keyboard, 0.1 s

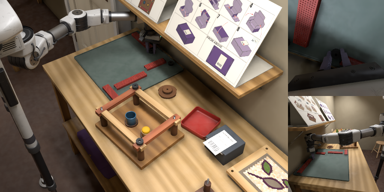R -11 1197 1560, 1 100 0, -94 0 33, 28. Base. Camera 2018, -3 70 71, 100 4 0

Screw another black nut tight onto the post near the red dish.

> r9 x12
